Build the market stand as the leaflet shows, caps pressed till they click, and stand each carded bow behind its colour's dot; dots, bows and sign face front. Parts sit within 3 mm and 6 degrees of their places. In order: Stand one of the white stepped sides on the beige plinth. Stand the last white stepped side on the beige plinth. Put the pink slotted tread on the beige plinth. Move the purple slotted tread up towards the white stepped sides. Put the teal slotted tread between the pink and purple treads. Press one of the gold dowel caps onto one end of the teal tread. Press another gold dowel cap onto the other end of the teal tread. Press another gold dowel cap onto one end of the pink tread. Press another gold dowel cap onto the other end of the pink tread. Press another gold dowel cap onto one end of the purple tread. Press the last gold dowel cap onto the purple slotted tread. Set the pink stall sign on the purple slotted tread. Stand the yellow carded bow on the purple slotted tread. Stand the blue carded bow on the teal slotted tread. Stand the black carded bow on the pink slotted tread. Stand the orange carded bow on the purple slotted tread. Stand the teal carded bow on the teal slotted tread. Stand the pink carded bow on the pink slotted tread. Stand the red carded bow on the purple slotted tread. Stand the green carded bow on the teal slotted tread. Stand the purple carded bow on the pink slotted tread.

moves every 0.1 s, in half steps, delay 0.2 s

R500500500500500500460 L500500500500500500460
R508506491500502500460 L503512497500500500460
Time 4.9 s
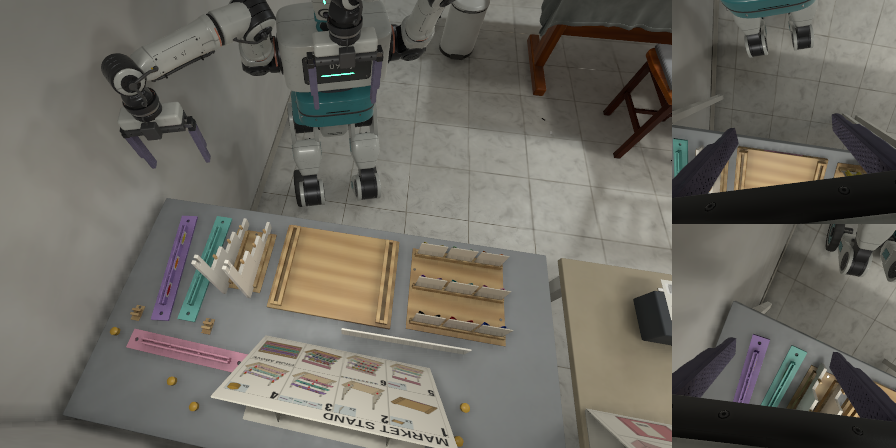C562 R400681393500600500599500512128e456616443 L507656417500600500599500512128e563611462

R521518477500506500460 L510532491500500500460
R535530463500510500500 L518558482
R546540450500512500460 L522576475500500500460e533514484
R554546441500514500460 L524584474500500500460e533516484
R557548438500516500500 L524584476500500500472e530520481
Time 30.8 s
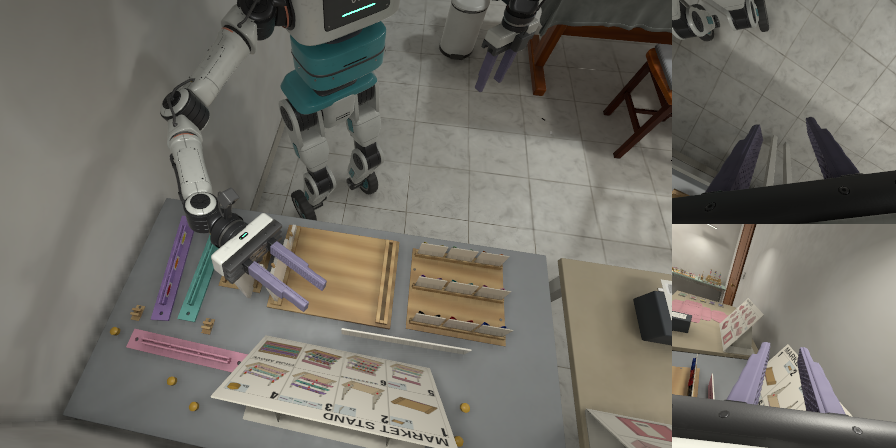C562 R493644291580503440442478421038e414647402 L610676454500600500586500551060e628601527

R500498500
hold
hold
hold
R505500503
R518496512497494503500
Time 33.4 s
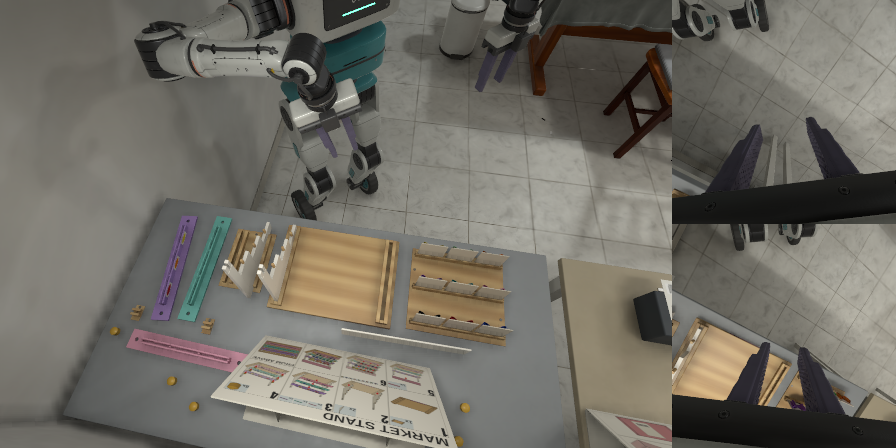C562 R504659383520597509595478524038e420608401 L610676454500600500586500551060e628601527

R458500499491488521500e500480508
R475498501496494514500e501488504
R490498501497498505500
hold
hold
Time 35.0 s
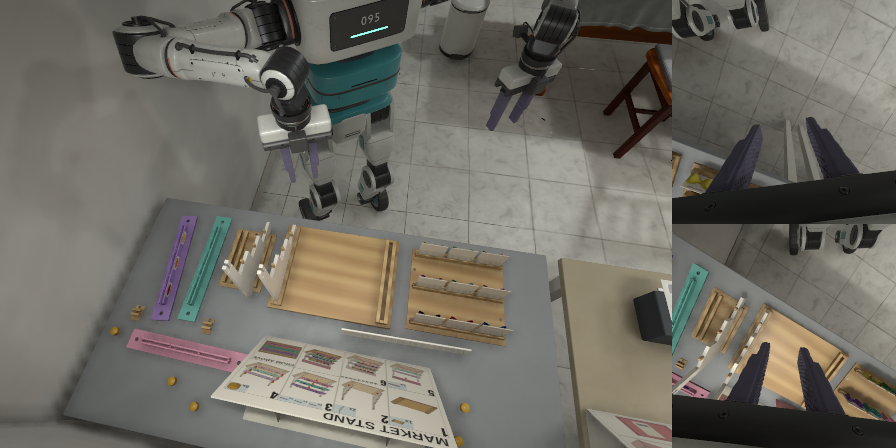C562 R482660362501600500598499519038e414602394 L611676412500600500593500536060e641601480

L498500499 B564497442
B561497444
B557497448
B552497454
B545498460
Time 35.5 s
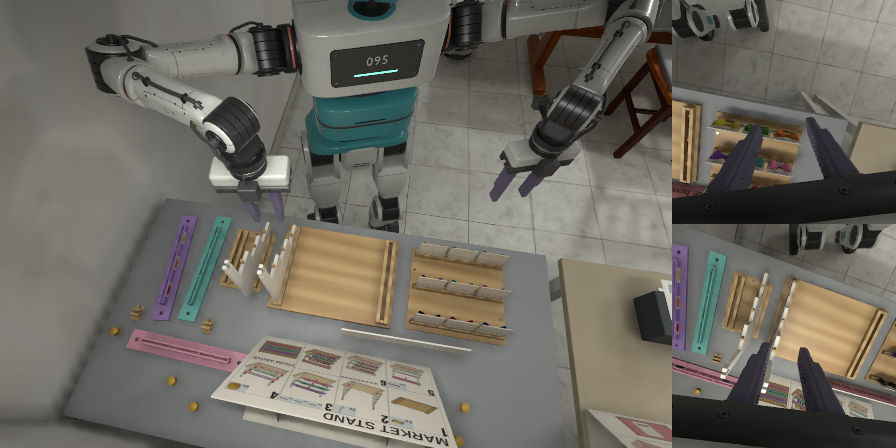C562 R464660337501600500600499497038e406602383 L601676356500600500599500514060e645601416

B536499467
L503498503 B526500476
B516500485
R502498501
L501500504
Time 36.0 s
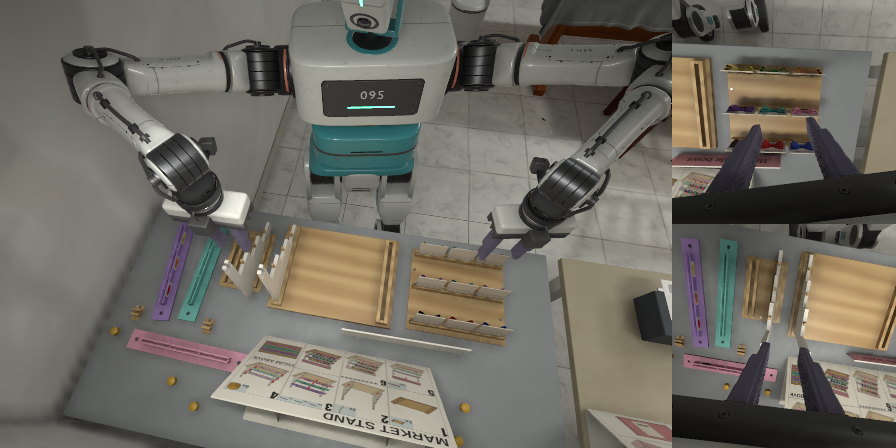C562 R450660322501600500598499482038e399602377 L588676322500600500600500500060e640601375

hold
R501500502
hold
hold
hold
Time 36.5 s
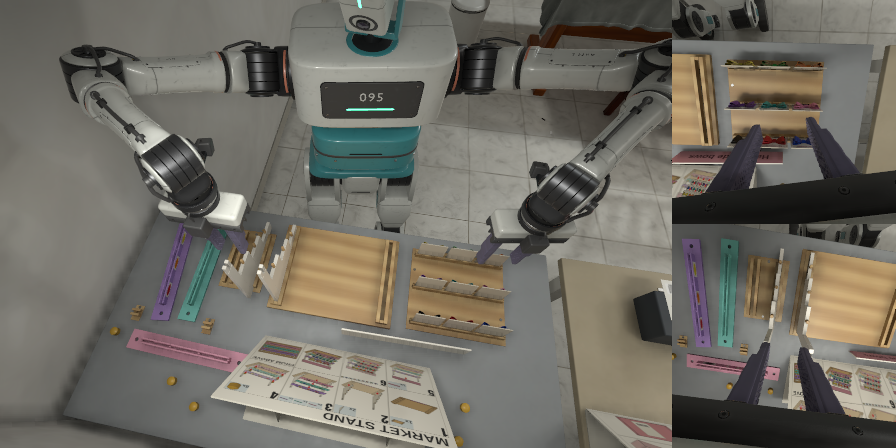C562 R449660322501600500598499481038e398602376 L587676320500600500600500499060e640601373

R499518511
R498540523
R496560537
R494572545
R495580549
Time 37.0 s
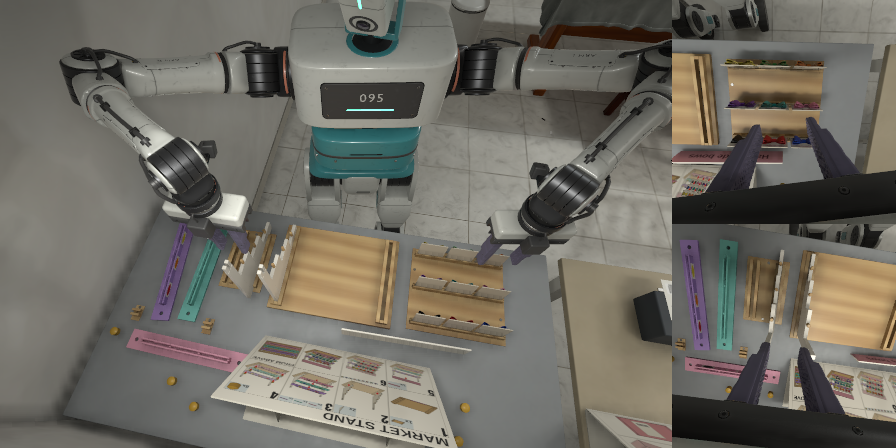C562 R449664324501600500598499481038e396604378 L587676320500600500600500499060e640601372

R496582551
R496584551e479532529
R496584551
R495578549
R496570545
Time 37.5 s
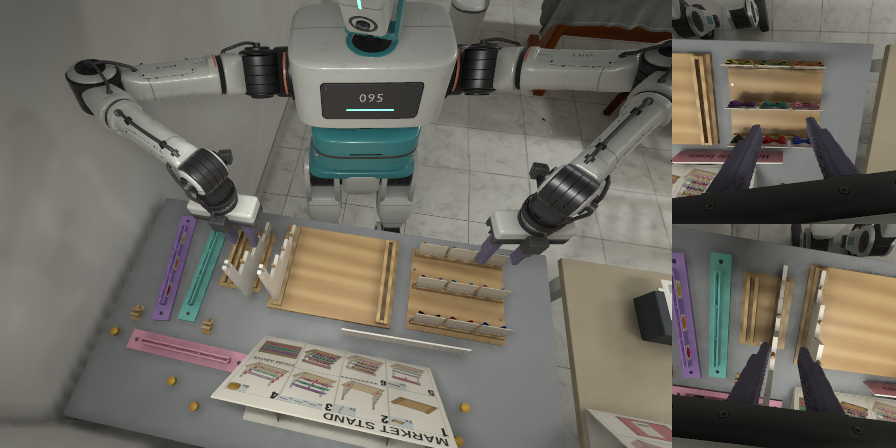C562 R448686338500600500598500481038e389614385 L587676320500600500600500499060e640601372

R497554532
R498536521
R499516511
R499504502
R500500500
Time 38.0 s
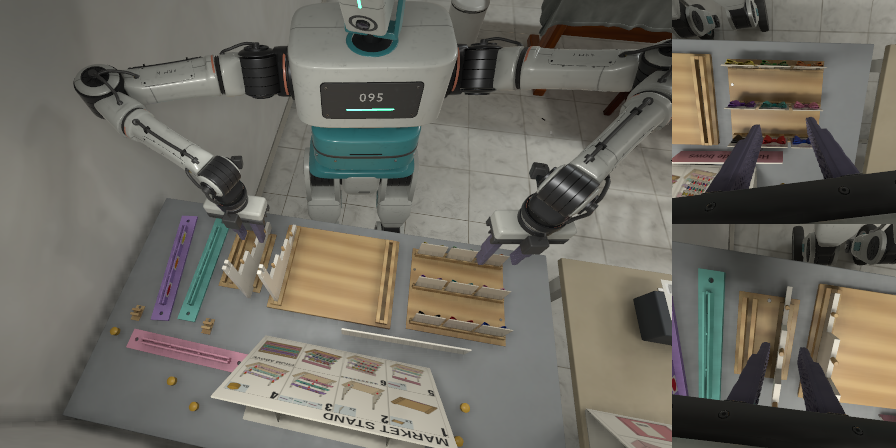C562 R447703349501600500598499481038e386622391 L587676320500600500600500499060e640601372

hold
R500502500
R498520501
R498540499501500502500
R498550499
R500550500
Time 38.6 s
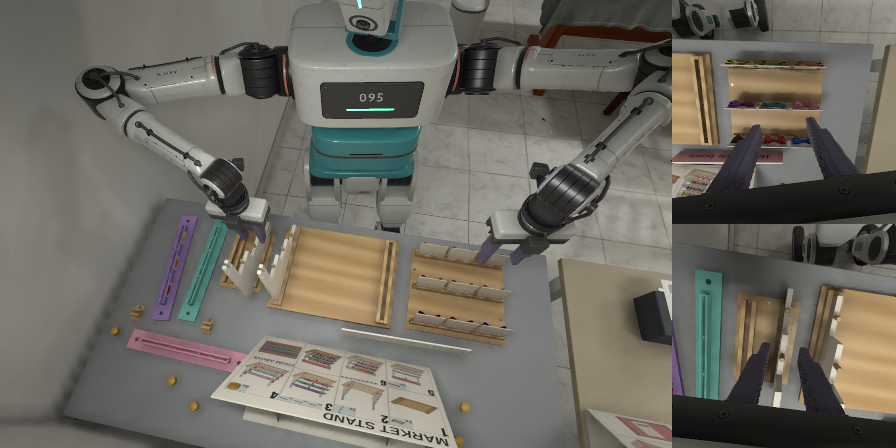C562 R446707349500600500598500481038e386623391 L587676320500600500600500499060e640601372

R500546500
R500538500e500518494
R500522500e499514498
R500506500e500504500
Re499502502
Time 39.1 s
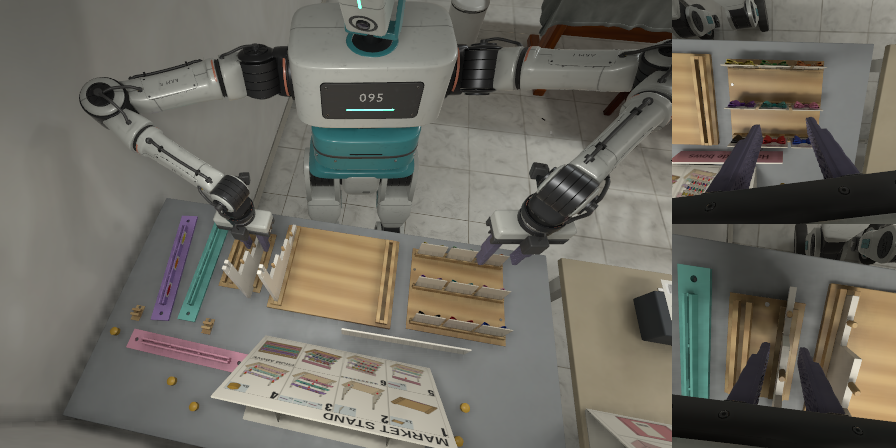C562 R446719349500600501598500481038e387626387 L587676320500600500600500499060e640601372

R500498500500500500462
hold
hold
hold
hold
hold
